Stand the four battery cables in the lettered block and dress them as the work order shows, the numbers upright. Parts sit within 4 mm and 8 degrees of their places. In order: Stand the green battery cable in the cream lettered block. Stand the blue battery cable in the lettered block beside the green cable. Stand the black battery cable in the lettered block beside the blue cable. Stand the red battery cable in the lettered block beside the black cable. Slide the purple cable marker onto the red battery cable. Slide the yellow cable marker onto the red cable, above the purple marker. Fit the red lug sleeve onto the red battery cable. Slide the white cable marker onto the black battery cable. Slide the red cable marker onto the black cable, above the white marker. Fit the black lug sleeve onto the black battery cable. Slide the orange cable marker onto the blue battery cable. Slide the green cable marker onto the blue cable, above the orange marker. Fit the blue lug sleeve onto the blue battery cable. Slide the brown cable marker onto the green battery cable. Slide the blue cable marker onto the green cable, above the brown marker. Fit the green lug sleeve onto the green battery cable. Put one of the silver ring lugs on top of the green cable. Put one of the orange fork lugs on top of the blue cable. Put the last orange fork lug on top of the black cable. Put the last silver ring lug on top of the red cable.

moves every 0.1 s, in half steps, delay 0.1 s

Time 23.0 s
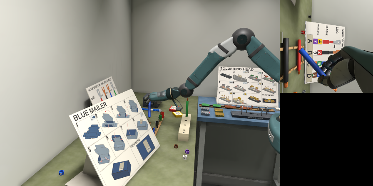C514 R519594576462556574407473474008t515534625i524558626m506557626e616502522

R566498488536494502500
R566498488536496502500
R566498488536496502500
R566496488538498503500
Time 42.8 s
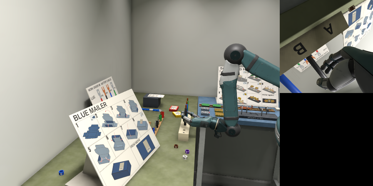C514 R562592549452474584413502451022t515529624i524565626m506565626e610515520

R498396502486498498500
R492398503474498495500
R476414511466498494500
R457438519464498494500
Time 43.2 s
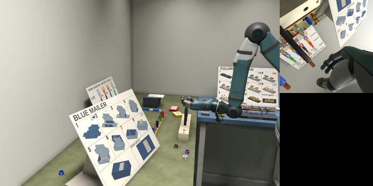C514 R560575550451488586414497450022t515529624i524565626m506565626e631492511

R441468525463500492500
R436492527463500492500
R438510527463502494500
R439518525463502494500
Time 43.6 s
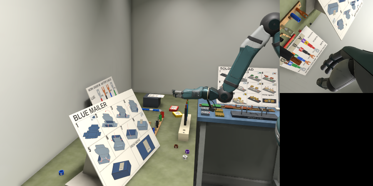C514 R548573556451514586413488452022t515529624i524565626m506565626e638488509

R443524523463504492500
R447524524465504492500
R447526522464506494500
R447526522463508494500
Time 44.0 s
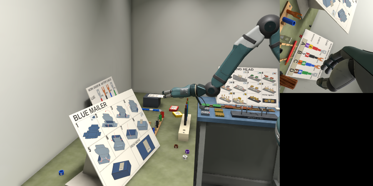C514 R535580562456541580410480461022t515529624i524565626m506565626e634491511

R449526522463508494500
R449526522464510494500
R449528522466510494500
R449526522467512492500
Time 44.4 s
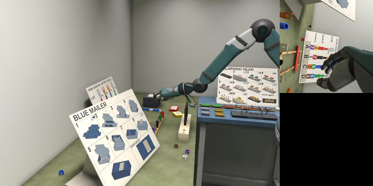C514 R526586566463560571407476472022t515529624i524565626m506565626e628495514

R449526522467512492500
R447526522466514494500
R445528524466516494500
R445530524466516494500
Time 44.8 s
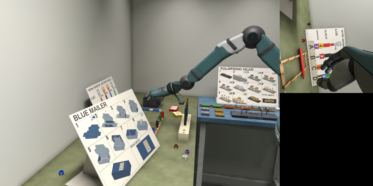C514 R514593571474580554403476489022t515529624i524565626m506565626e621503518

R445530526468516494500
R445532526469518492500
R440534529469518492500
R438536531471520492500
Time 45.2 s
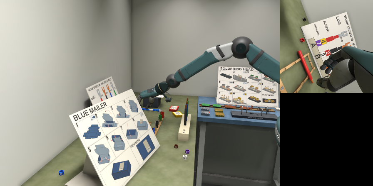C514 R502601577486592537402482507022t515529624i524565626m506565626e611516523

R434540530473520493500
R436542531474520495500
R453540523480516496500
R474534513486512496500
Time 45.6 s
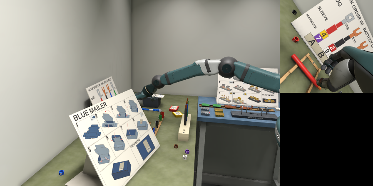C514 R492609581494597523403489521022t515529624i524565626m506565626e602541529

R489518505
hold
hold
hold
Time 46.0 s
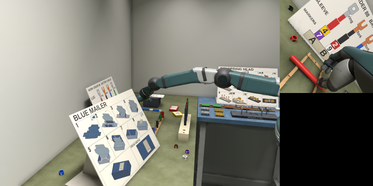C514 R491612582495598520403490524022t515529624i524565626m506565626e600547529

hold
R500512500
R500524500
R498536500
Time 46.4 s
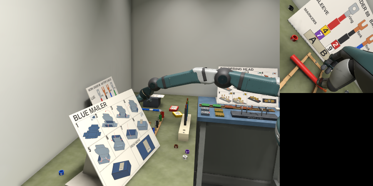C514 R491614582495598520403490524022t515529624i524565626m506565626e600549529

R498538500t500506500i500494500m500494500
R500536498
R500524500i500494500m500494500
R500514500t500505500i500494500m500494500
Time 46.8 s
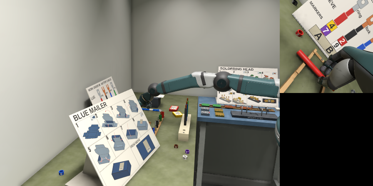C514 R491621581495598520403490524011t515533625i524559626m506559626e600553530

Rt500499500i500494500m500494500
Rt500502499i500498499m500498499
Rt501508498i499498499m500498498
Rt501514496i499497498m500497497
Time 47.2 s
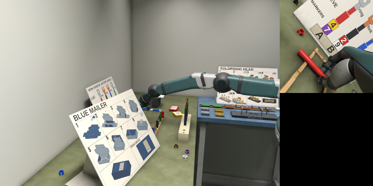C514 R491622582495598520403490524009t515533625i524557626m507558625e600553530

Rt501514496i499496498m499496498
Rt501513496i499494498m499494498
hold
R500496500
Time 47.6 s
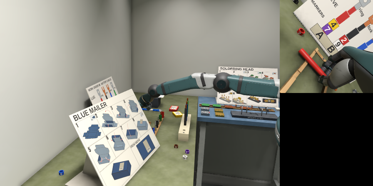C514 R491622582495598520403490524008t515535624i524557626m506558626e600553530

R500478500t501511497
R502456498504496502500m500495498
R511434489513488506500t501510497i499495498
R524424481523482507500
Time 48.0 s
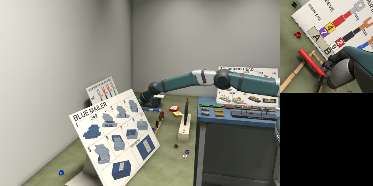C514 R492612580491596526403486518008t515534625i524557625m506558626e601543529

R538426472527478507500
R544442465529478508500
R551458462529478508500
R553470460532480506500
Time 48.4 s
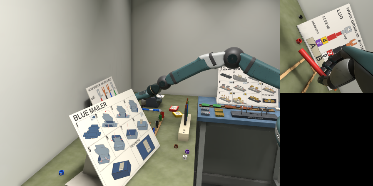C514 R501600574480587544402478498008t515534625i524557625m507558626e609519523

R555478458532480506500
R553484460532480506500
R553488460532482506500
R553492462531484508500
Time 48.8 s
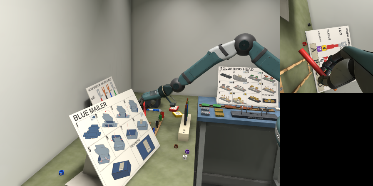C514 R512596566468573560405476479008t515534625i524557625m507558626e617506518

R553494462533484508500
R553496462533484508500
R553496464534486506500
R553496464534486506500
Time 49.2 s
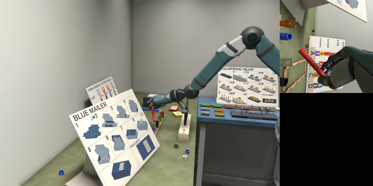C514 R522594558457555572410478463008t515534625i524557625m507558626e622500514

R553498464535488508500
R553498464535488510500
R553498464535490508500
R553496464537490508500
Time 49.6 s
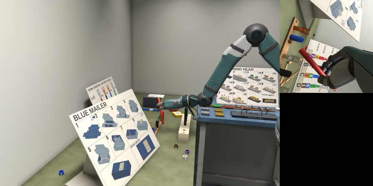C514 R533592551448532579415483451008t515534625i524557625m507558626e623498511

R555496462537492508500
R557498460535492510500
R559498461535494510500
R561498459537494510500
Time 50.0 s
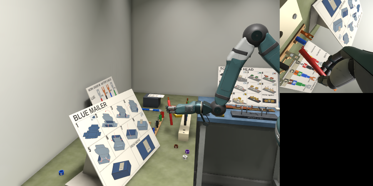C514 R545591542442507581419492443008t515534625i524557625m507558626e621499510

R564496455537494510500
R564498455535496512500
R550512468527498509500
R533522480519498506500
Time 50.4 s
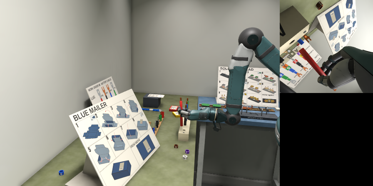C514 R556590534440487579421499439008t515534625i524557625m507558626e615505509

R515518490511500505500
hold
hold
hold
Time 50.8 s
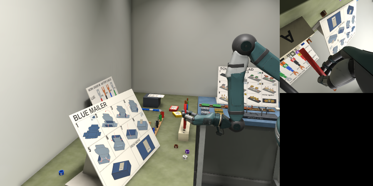C514 R558592533440482578421500439008t515534625i524557625m507558626e612509509

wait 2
R500504500502500500500
R500508500
R498510500504500502500
R500510500504500502500
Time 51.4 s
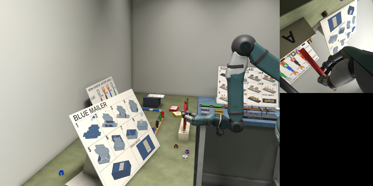C514 R558593533440480578421500439008t515534625i524557625m507558626e610511510

R500512500
R500510500
R500510500
R500508500
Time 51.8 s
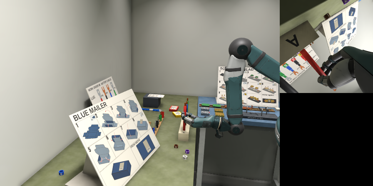C514 R558596533440479578421501439008t515534625i524557625m507558626e608514510

hold
hold
hold
R500514500
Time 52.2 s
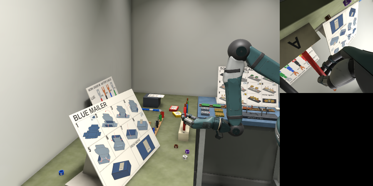C514 R558596533440479578421500439008t515534625i524557625m507558626e608514510

R500528500t500507498i499497500m500497499
R500534500t500503500i500499500m500499500
R502530500t500499500i500501500m500501500
R502518500t500497500i500503500m500503500
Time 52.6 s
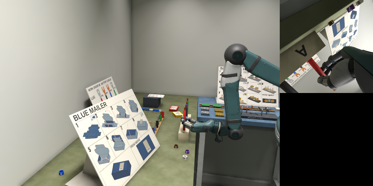C514 R558603533440479578421501439011t515533625i524558626m507559626e604521511

Rt500495499i500505499m500505499
Rt500494499i500507499m500507499
Rt500497500i500505500m500505500
hold
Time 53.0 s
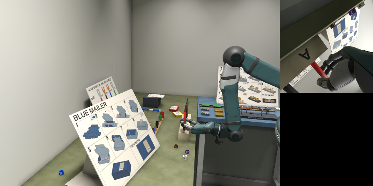C514 R558603533440479578421500439022t515528624i524564625m507565625e603522512

hold
hold
hold
hold
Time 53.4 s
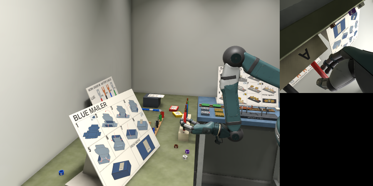C514 R558603533440479578421501439022t515528625i524565626m507566626e603522512

hold
hold
R500480500t500497500i500503500m500503500
R500454500
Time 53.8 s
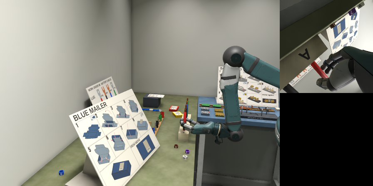C514 R558602533440479578421501439023t515528625i524566626m507566626e604520511

R500426500
R498410500
R495416495486498496500
R491434489473494493500
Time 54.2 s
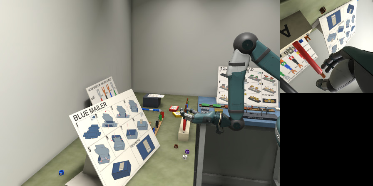C514 R557586532440482578421499439028t515525625i524568626m507568626e617502508

R484458480467492490500
R477478475465492490500
R473494473465492490500
R475502473465494490500
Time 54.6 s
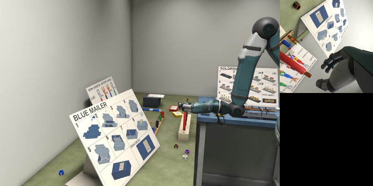C514 R552581527435509575424488436028t515525625i524568626m507568626e631491502

R479506475469496490500
R480508480473496491500
R482510480471498490500
R482510480469498488500
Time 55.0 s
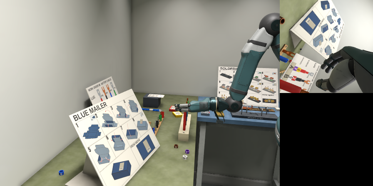C514 R548584523435529570424479438028t515525625i524568626m507568626e635488500

R485510476467500488500
R485512474465500486500
R487514474465502486500
R489514475465504486500
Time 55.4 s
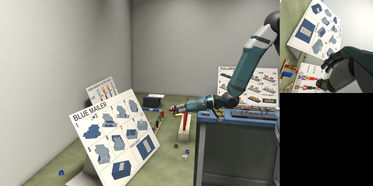C514 R546587518439552560421472445028t515525625i524568626m507568626e638486498

R493512473465504486500
R495512471465506486500
R499514472465508486500
R501514474466508484500
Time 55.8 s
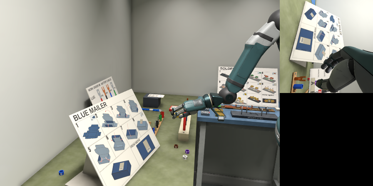C514 R545591512448571547416468456028t515525625i524568626m507568626e641485497

R505512472468510484500
R507512473468510484500
R507512475472510485500
R509512479473510487500
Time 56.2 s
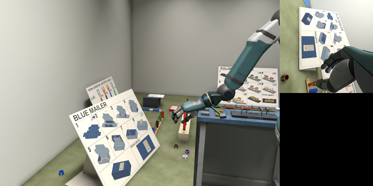C514 R547594506459584535410469468028t515525625i524568626m507568626e643484496

R510510481475512487500
R510510481475512487500
R511514479474514485500
R511518477474516483500
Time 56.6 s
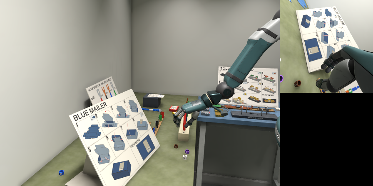C514 R550597502470593522405474482028t515525625i524568626m507568626e644484495

R511522477472518483500
R513526477472518483500
R511530479474520483500
R508534481476520481500
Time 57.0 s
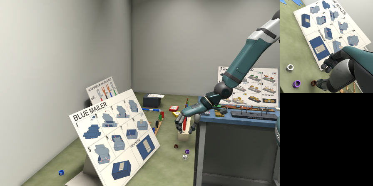C514 R553603496486599504401486502028t515525625i524568626m507568626e642484494

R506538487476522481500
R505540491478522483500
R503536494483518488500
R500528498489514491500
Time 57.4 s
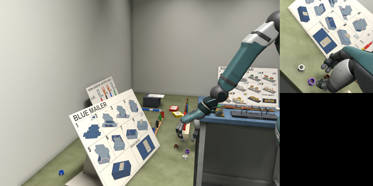C514 R554611494497600491401498517028t515525625i524568626m507568626e636487494

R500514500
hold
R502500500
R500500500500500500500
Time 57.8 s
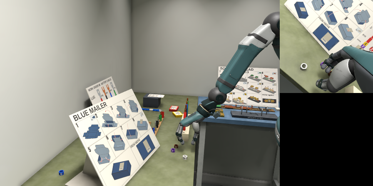C514 R554612494498599490402500519028t515525625i524568626m507568626e634488495

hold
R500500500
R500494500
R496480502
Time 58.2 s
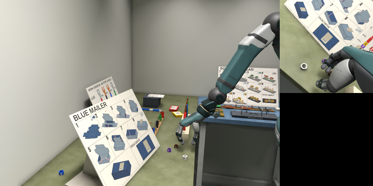C514 R554612494498599490402500519028t515525625i524568626m507568626e635488495

R481470504
R455474509500502500500
R432486512
R424506513500502500500
